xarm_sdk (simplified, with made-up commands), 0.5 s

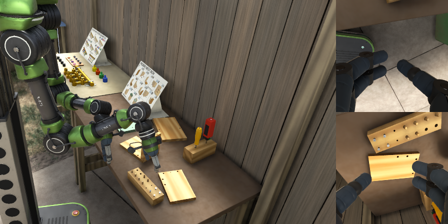R 504 -364 1066, 23 19 -96, -18 97 15, 55, tips 0 -37 145, 12 35 147, -12 35 146. L 337 -208 973, 9 -21 -97, 7 -97 22, 13, tips 0 16 145, 12 -14 147, -12 -14 147. Base. Camera 261 -1193 1781, 28 83 -48, 96 -26 11
right.set_servo_cartesian([504.2, -364.5, 1066.1, 171.3, 14.9, -171.9])
right.set_gripper_position(369)
right.move_thumb(0.0, -36.8, 145.1)
right.move_index(11.5, 35.0, 146.6)
right.move_middle(-11.5, 35.1, 146.3)
left.set_servo_cartesian([337.3, -207.6, 973.0, 167.5, -4.1, 5.0])
left.set_gripper_position(85)
left.move_thumb(0.0, 15.6, 145.5)
left.move_index(11.5, -14.2, 146.7)
left.move_middle(-11.5, -14.2, 146.6)
base.move(0.0, 0.0, 0.0)

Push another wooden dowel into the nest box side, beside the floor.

right.set_servo_cartesian([509.8, -362.8, 1063.8, 171.5, 14.4, -171.8])
right.set_gripper_position(373)
right.move_thumb(0.0, -37.1, 145.2)
right.move_index(11.5, 34.7, 146.7)
right.move_middle(-11.5, 34.9, 146.3)
left.set_servo_cartesian([342.5, -206.2, 971.5, 167.3, -3.6, 4.9])
left.set_gripper_position(88)
left.move_thumb(0.0, 15.6, 145.8)
left.move_index(11.5, -14.5, 146.8)
left.move_middle(-11.5, -14.5, 146.7)
base.move(2.1, 1.7, 0.1)
